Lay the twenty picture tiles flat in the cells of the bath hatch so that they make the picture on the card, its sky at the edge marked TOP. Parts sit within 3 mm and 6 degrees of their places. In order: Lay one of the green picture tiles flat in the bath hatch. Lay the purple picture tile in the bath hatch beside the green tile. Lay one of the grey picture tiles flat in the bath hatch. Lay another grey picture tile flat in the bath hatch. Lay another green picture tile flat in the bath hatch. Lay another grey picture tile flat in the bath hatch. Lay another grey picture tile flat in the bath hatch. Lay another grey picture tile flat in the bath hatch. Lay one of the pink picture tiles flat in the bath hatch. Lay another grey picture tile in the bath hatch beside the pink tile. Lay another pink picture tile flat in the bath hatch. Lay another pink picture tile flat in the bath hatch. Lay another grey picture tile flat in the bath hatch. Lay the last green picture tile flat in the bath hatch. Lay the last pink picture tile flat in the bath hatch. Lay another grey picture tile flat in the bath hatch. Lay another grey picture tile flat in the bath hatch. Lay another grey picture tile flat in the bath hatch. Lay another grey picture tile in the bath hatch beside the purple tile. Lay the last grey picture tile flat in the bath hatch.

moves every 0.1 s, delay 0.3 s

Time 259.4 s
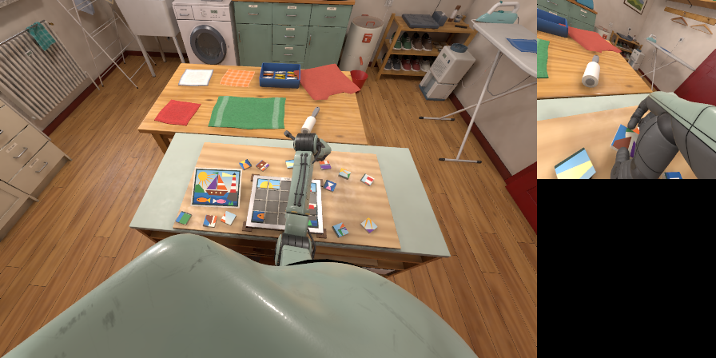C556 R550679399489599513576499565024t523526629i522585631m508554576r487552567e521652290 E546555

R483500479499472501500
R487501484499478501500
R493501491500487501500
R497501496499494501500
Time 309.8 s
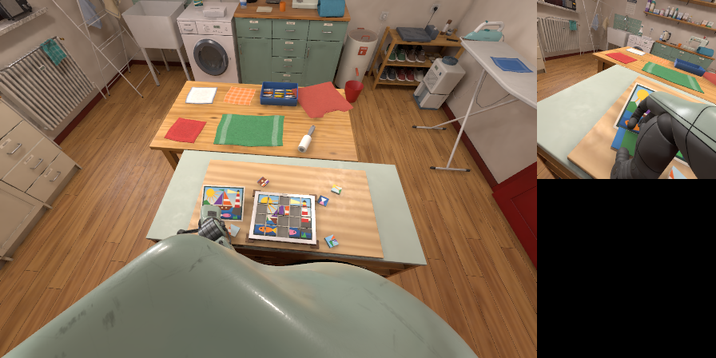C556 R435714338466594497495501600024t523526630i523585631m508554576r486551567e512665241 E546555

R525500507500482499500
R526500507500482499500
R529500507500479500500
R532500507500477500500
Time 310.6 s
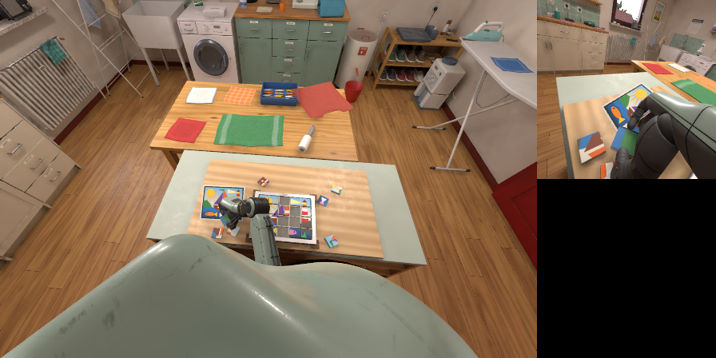C556 R459713343472594480441500581024t523526630i523585631m508554576r486551567e511665249 E546555

R549501504499466499500
R544503502499469499500
R535505501499475499500
R521505500499485498500
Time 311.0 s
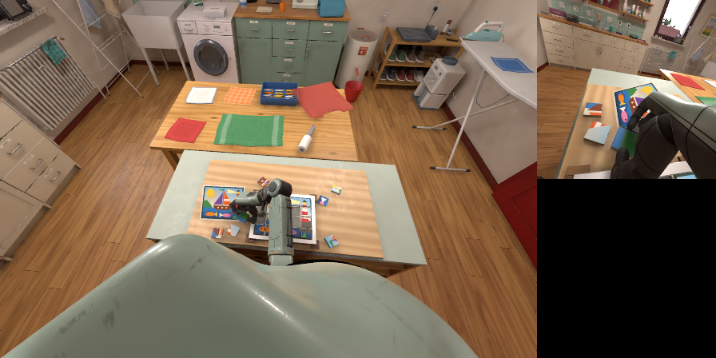C556 R478714346483594471412499548024t523526630i523585631m508554576r486551567e513662266 E546555

R509505500499493498500
hold
R500501500
hold
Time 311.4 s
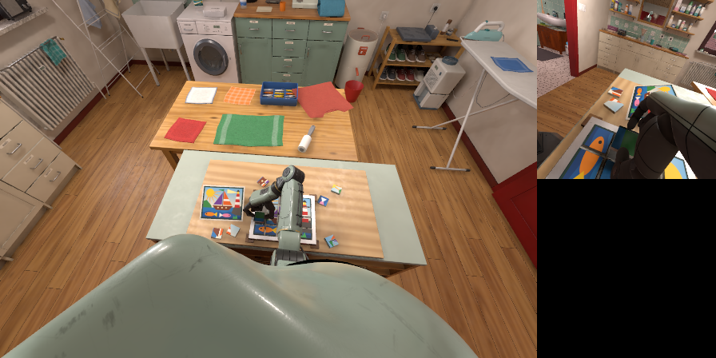C556 R494715346495594467401499513024t523526630i523585631m508554576r486551567e517656281 E546555

hold
R500503500
R500506500
R500507500
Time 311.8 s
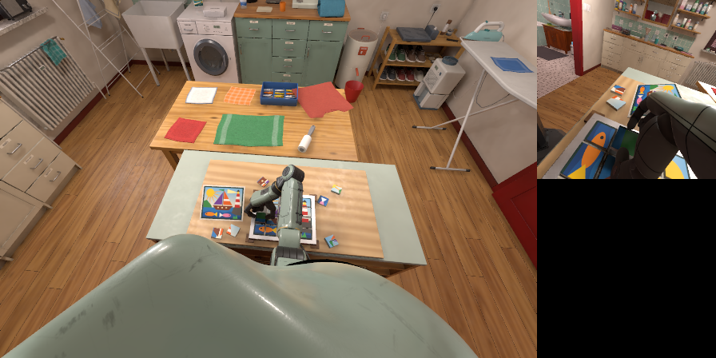C556 R495716346496594466401500511024t523526630i523585631m508554576r486551567e517656282 E546555

R500506500t501508498i501492497
R500504500t500503499i500497499
R500502500t500499500i500501500
hold
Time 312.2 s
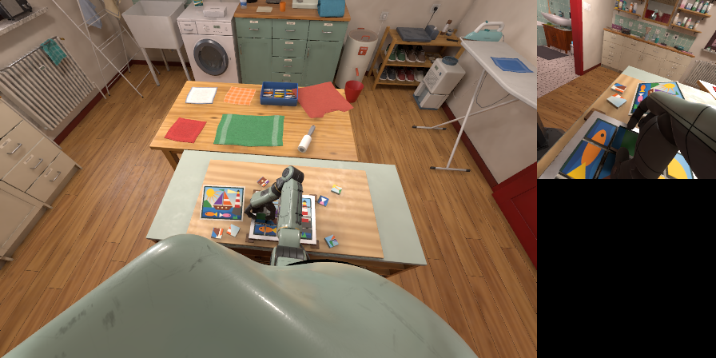C556 R495719346496594466401500511024t523526630i523585631m508554576r486551567e517656282 E546555

Rt500498500i500502500
Rt500498500i500503500m500500502r500499502
Rt499498499i499504499m500499507r500499506
Rm500500507r500499506
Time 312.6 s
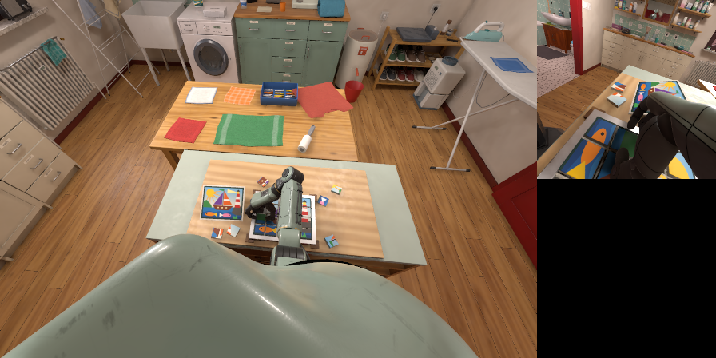C556 R495720346497594466401500511025t523525630i523585631m508554576r486551567e517656283 E546555

R499498500m500500507r500499507
R498495499500501500500i500499500m500500506r500499506
R492492497500503500500i500499500m500499505r500499505
R484491494500505500500
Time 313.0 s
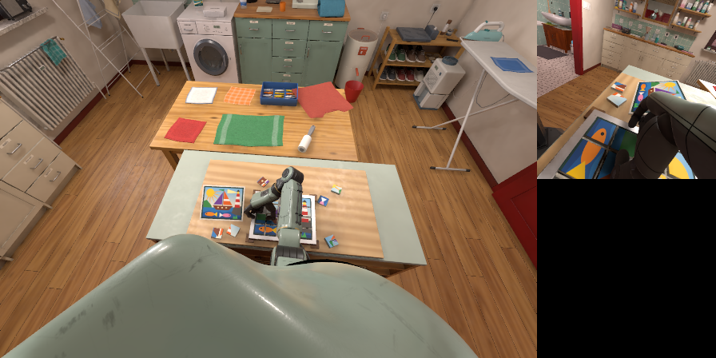C556 R495719346497594466401500511029t522523629i522589630m508553583r486550573e517656283 E546555

R471492489500509500500m500500502r500500502
R460494483500512500500r500500501
R454499479500514500500
R455503479500514501500
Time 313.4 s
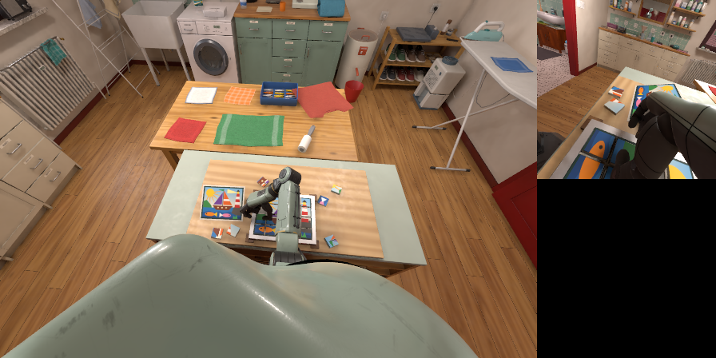C556 R489716344495594466401501517028t522523629i522589630m508552589r487549579e516657279 E546555

R464506482500512501500
R475508487500509501500
R486508493500505501500
R495507497
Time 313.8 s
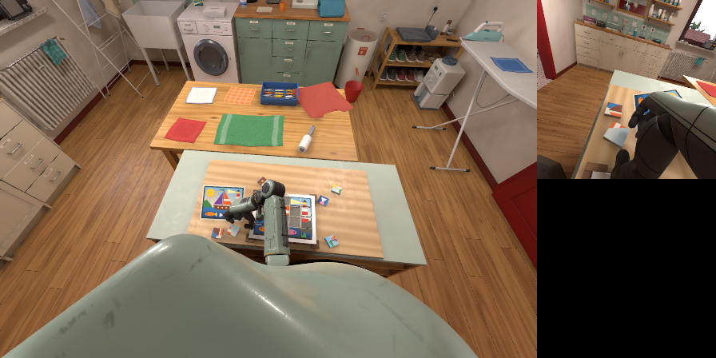C556 R470716336488594468407501536028t522523629i522589630m508553590r487549579e512662264 E546555

hold
hold
hold
R500504500
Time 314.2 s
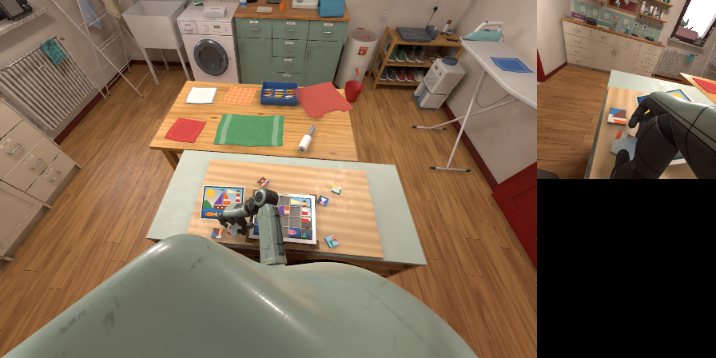C556 R464719333486594468409501542028t522523629i522589630m508553590r487549579e510664257 E546555

R500509500500501500500
R500510500
R500508500t500501500i500498500
R500505500t501504500i501495500
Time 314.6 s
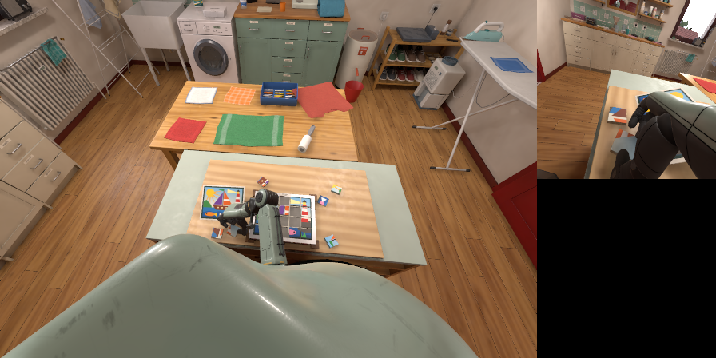C556 R464720333486594469409500542028t522523629i522589630m508553590r487549579e511664257 E546555

Rt500508500i501492500
R500501500t500510500i500495500
Rt500501499i500498499
Rt501504498i501495497m500500497r500500497
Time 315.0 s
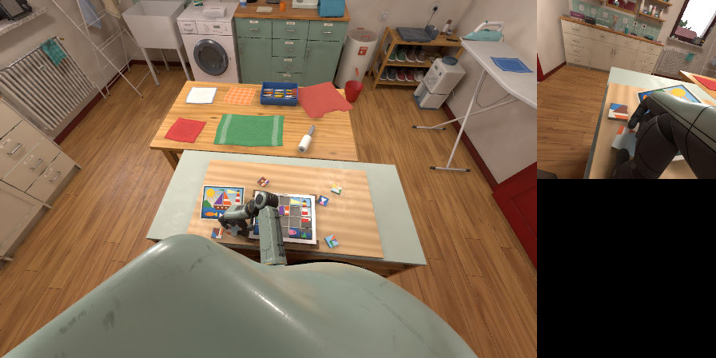C556 R464723333485594469410500543024t522525629i523585630m508553590r487549579e511664257 E546555

R500501500t501508497i502491496m500499496
Rr500500496
Rt500510497i501489497m500500496r500500497
R500499500m500500496r500500497
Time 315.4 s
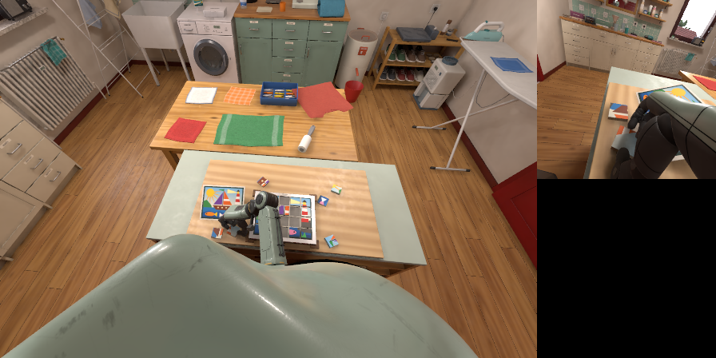C556 R464724333485594469410500543024t522526629i523585630m508553588r487549578e511664257 E546555

R500496500m500500496r500500497
R501491500m500500496r500501497
R504486501500499500500
R508482504m500500496r500501497
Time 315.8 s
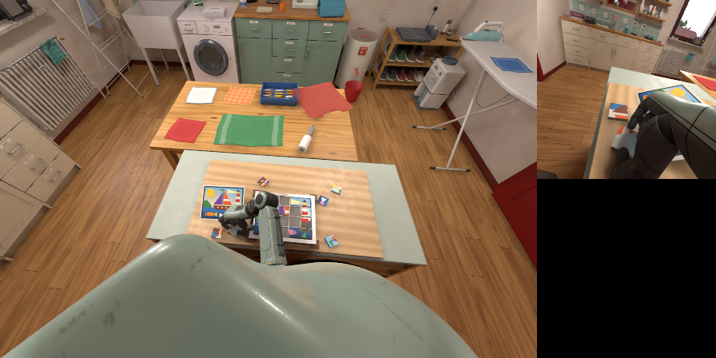C556 R464723333486594469410500543023t522526629i522585631m508552583r487549574e511664257 E546555

R519482511500497500500
R532485517500495500500m500501497r500501497
R541491520500494500500
R545496521500493500500
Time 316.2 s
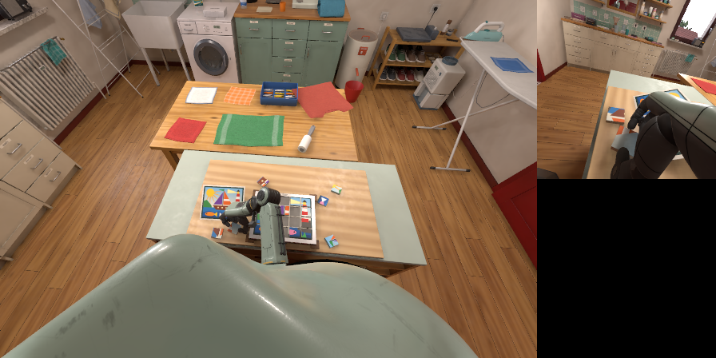C556 R467717334486594469409500542023t522526629i522585631m508552578r486550570e511664258 E546555

R547499520499493500500
R548500519499493499500
R549500517500493499500
R549499515500493499500
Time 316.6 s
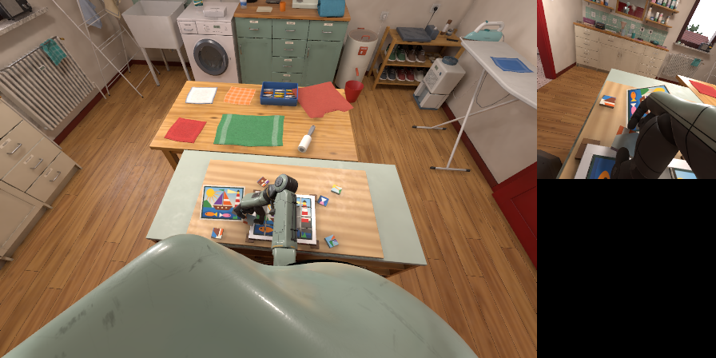C556 R485713343488594468406499533024t522526629i522585631m508553576r486551568e514661268 E546555

R549500513500493499500
R548500512500493499500
R548500511500493499500
R546501509500493499500
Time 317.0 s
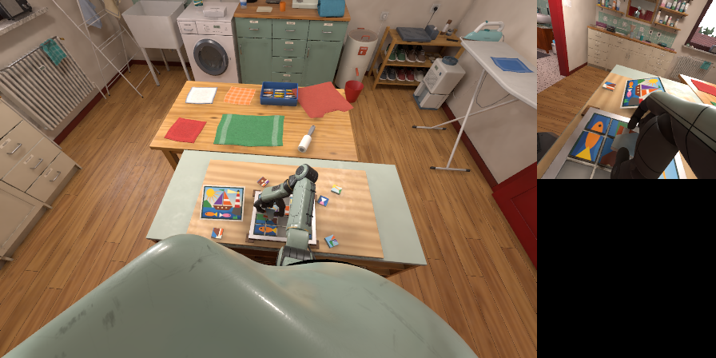C556 R507713350492594467403500523024t522526629i522585631m508553576r486551568e522656282 E546555

R539503507500494499500
R530505505500495499500
R518505503
R507504501
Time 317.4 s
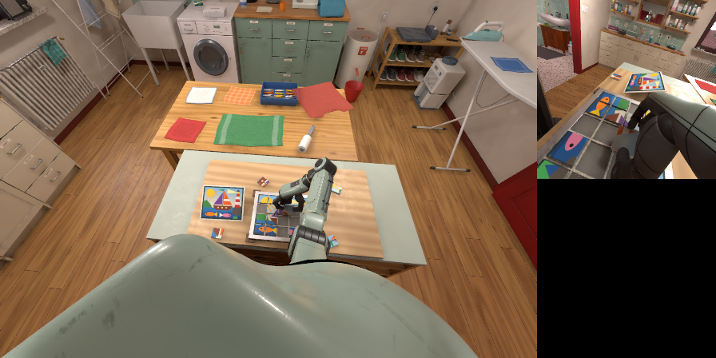C556 R528714354495594466401499513024t522526629i522585631m508553576r486551568e531648294 E546555

R502503500
hold
hold
R499503500
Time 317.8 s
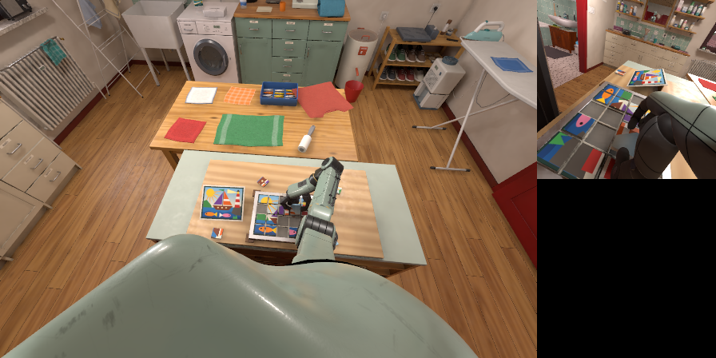C556 R535716355496594465400500510024t522526629i522585631m508553576r486551568e536643299 E546555

R499506500499500499500
R500506501
R500505501t500508498i501492497m500501500r500501499
R500504500t500503499i501497499m500501500r500501500
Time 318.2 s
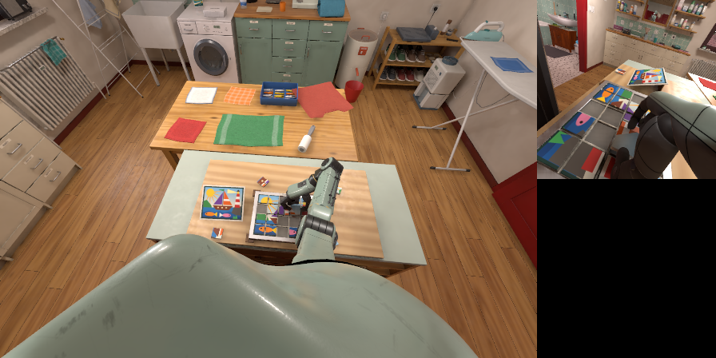C556 R535717355497594465400500510024t522526629i522585631m508553576r486551568e536643300 E546555

R500502500t500499500i500501500m500499500r500499500
Rm500499500r500499501
Rt500498500i500501500
Rt500497500i500504500m500500504r500499503
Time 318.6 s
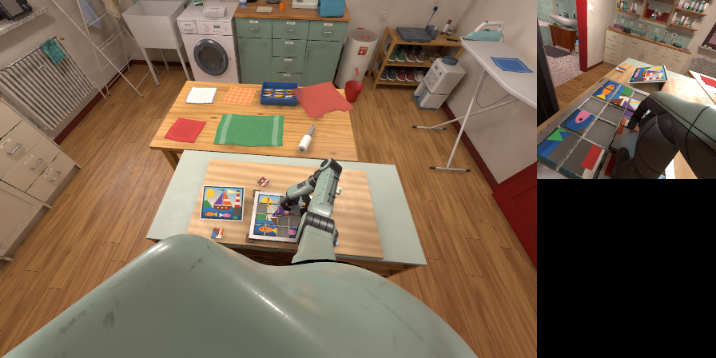C556 R535719355498594465400501510024t522526629i523585631m508554576r486552568e537641301 E546555

Rt500498500m500500507r500499506
Rm500500507r500499507
R500498499m500500507r500499507
R501495499m500500506r500499505
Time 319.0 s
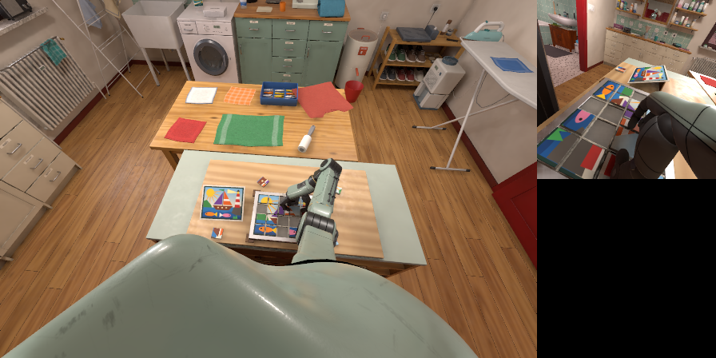C556 R535719355498594465401501510028t522523629i522588631m508553578r487550570e537641301 E546555

R506493496500504501500m500500505
R512491490500510501500i500500499r500500502
R523492482500518500500
R532494475500525500500
